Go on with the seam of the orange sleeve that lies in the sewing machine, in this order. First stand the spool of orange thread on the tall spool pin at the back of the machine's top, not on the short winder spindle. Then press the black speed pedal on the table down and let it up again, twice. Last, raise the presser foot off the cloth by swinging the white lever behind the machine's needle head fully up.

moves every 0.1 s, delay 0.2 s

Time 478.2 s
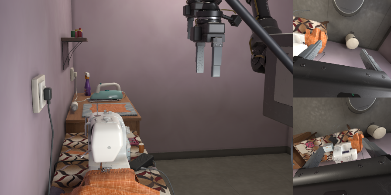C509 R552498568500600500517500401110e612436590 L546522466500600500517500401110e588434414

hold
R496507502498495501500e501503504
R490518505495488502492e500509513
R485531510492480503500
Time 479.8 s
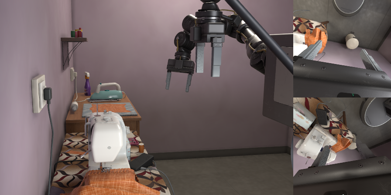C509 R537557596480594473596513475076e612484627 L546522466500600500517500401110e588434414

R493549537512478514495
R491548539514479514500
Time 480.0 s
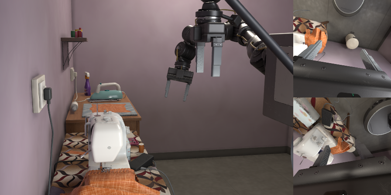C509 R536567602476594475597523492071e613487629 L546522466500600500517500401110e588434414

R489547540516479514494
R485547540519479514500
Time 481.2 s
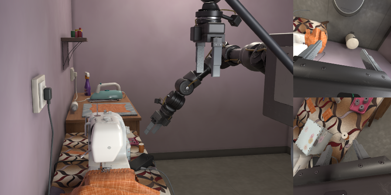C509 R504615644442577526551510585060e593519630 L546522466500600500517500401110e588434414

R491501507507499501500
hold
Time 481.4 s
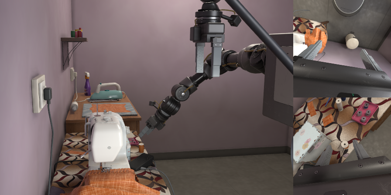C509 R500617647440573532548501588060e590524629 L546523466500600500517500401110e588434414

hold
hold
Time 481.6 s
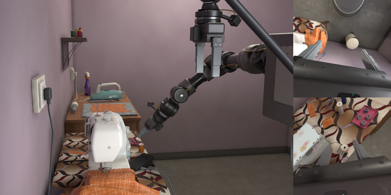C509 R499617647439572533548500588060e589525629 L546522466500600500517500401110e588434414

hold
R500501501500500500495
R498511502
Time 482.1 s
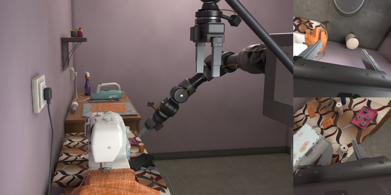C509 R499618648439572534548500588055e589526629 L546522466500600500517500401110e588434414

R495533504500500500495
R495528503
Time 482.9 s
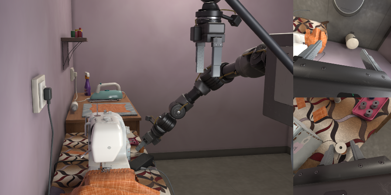C509 R496636650439572533548500588045e583541624 L546522466500600500517500401110e588434414

R500499499500500500495
R500499500
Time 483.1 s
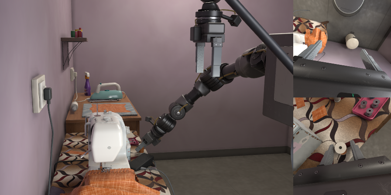C509 R496636650439572533548500588045e583541624 L546523466500600500517500401110e588434414

hold
R500500500500500500495
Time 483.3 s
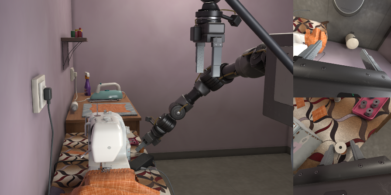C509 R496636650439572533548500588040e583541624 L546522466500600500517500401110e588434414

hold
R500499500500500500495
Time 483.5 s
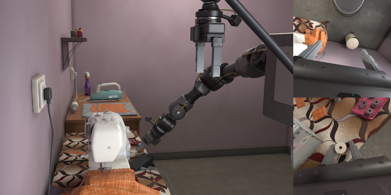C509 R496636650439572533548500588035e583541624 L546522466500600500517500401110e588434414

hold
R500499500500500501495
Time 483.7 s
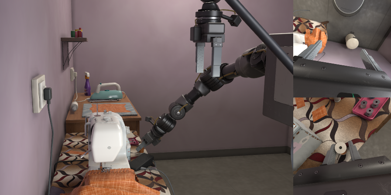C509 R496636650439572533548500588030e583541624 L546522466500600500517500401110e588434414

hold
R501500499500500500495
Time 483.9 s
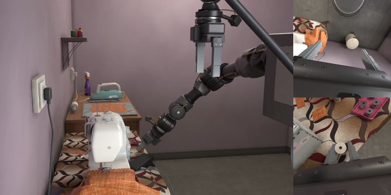C509 R496636650439572533548500588026e583541624 L546522466500600500517500401110e588434414

hold
hold
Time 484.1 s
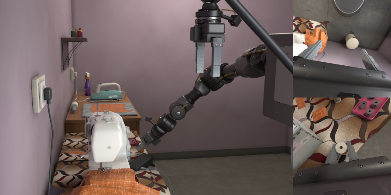C509 R496636650439572533548500588026e583541624 L546522466500600500517500401110e588434414

R500500500
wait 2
R500489500
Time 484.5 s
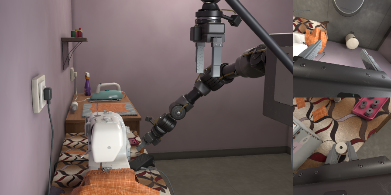C509 R496636650439572533548500588026e583541624 L546522466500600500517500401110e588434414

R499476500
R499459498
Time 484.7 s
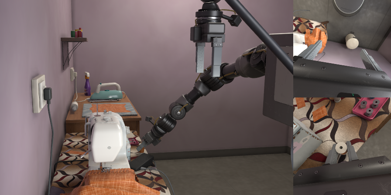C509 R496635650439572533548500588026e584540625 L546523466500600500517500401110e588434414

R498450495
R497444493500499500500
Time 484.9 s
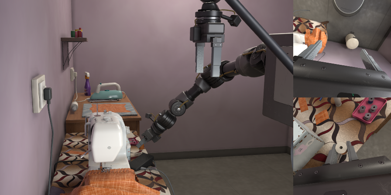C509 R496628650439572533548500588026e585534627 L546523466500600500517500401110e588434414

R495444490500497500500
R494446486500493500500
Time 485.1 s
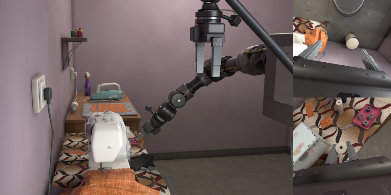C509 R495616648438572533548500588026e588527629 L546522466500600500517500401110e588434414

R492447482500489500500
R491448479500486500500
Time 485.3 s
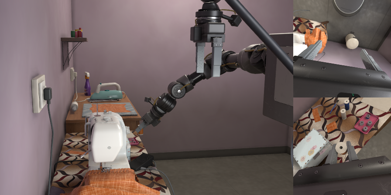C509 R494605646437571531544500590026e591520630 L546523466500600500517500401110e588434414

R489449475500485500500
R488451471500485500500
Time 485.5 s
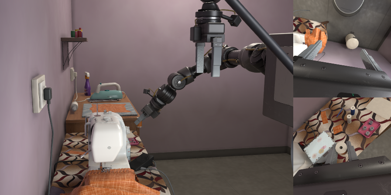C509 R493595642435571525536500593026e594515631 L546523466500600500517500401110e588434414

R486454468499484500500
R484457465500483500500
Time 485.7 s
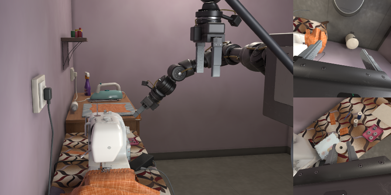C509 R490585636432571518525500597026e595512631 L546522466500600500517500401110e588434414

R483460461500483500500
R482464458500483500500
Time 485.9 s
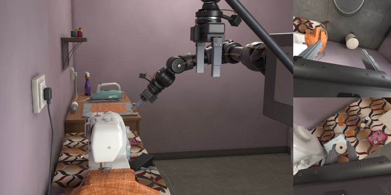C509 R487576629431571510514500599026e595511631 L546522466500600500517500401110e588434414

R481467456500482500500
R480471453500481500500
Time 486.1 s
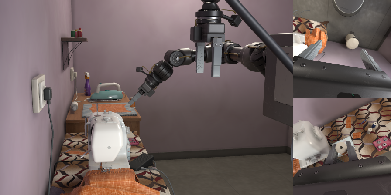C509 R484568621430571502502500600026e593513631 L546522466500600500517500401110e588434414

R480475452499481499500
R480480453499481499500e465515489
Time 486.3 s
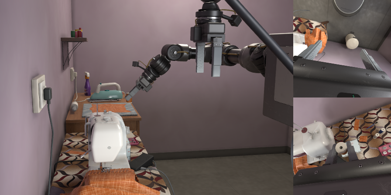C509 R480562611430571492489500599026e588516629 L546522466500600500517500401110e588434414

R480484453500480500500
R480488456500481501500
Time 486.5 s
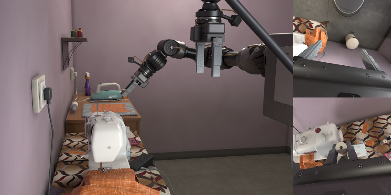C509 R476558602433572483476501597026e581520627 L546522466500600500517500401110e588434414

R482492459500481500500
R486495468500485500500
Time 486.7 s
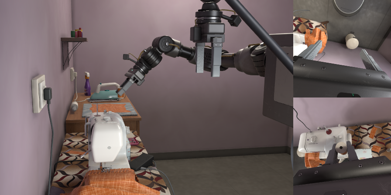C509 R472555593435572474463500593026e574522624 L546522466500600500517500401110e588434414

R491498477500489500500
R496500488500494500500
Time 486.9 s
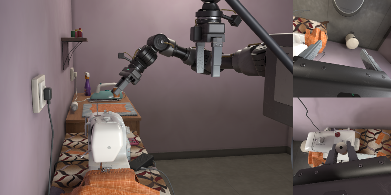C509 R469554585439572466452500588026e568523621 L546522466500600500517500401110e588434414

hold
R500499500
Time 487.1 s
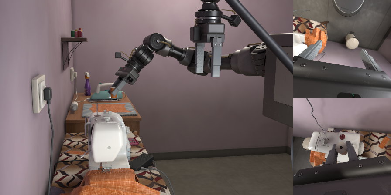C509 R468554582441572463448500585026e565523619 L546523465500600500517500401110e588434414

hold
hold
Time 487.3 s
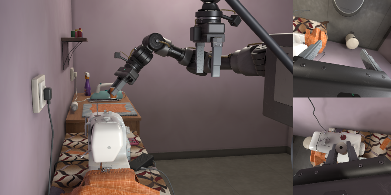C509 R468554582441572463447500585026e565523619 L546522466500600500517500401110e588434414

R491501495
R483501490
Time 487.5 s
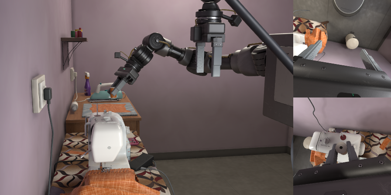C509 R468554582441572463447500585026e565523619 L546522466500600500517500401110e588434414

R476502485
R473501484
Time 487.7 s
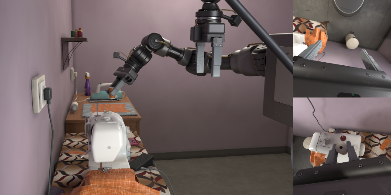C509 R465554581441572463447500585026e562524617 L546522466500600500517500401110e588434414

R474502484
R477503487
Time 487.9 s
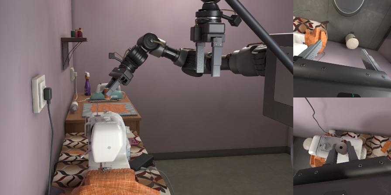C509 R459555577441572463447500585026e556524613 L546523466500600500517500401110e588434414

R484504491
R491505495
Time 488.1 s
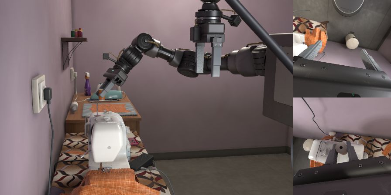C509 R454556575441572463447500585026e552524609 L546523465500600500517500401110e588434414

hold
hold
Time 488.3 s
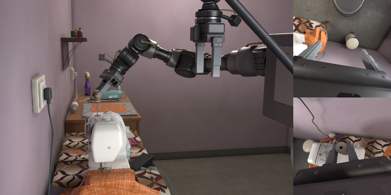C509 R452556573441572463447500585026e550525608 L546523466500600500517500401110e588434414

hold
hold
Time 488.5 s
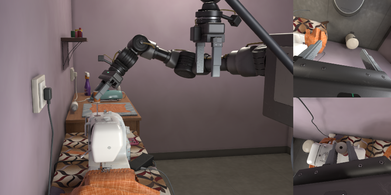C509 R452557573441572463447500585026e550525608 L546522466500600500517500401110e588434414

hold
R500501499
R500502499
R500503499
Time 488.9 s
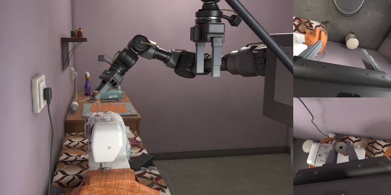C509 R452557573441572463447500585026e550525608 L546522466500600500517500401110e588434414

R500504499
R500505499
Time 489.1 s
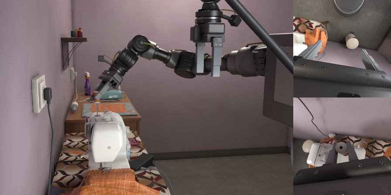C509 R452558573441572463447500585026e550525608 L546523466500600500517500401110e588434414

R500506500
R500506500
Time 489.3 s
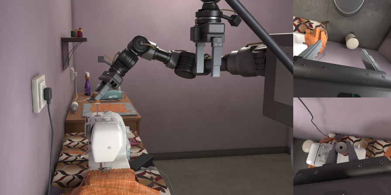C509 R452559573441572463447500585026e550526608 L546522466500600500517500401110e588434414

R501506500
R501505500
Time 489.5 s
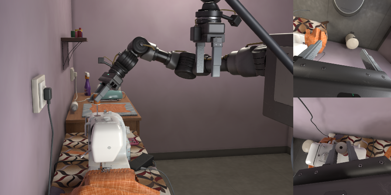C509 R452560573441572463447500585026e550527608 L546522466500600500517500401110e588434414

R500505500
R500505499
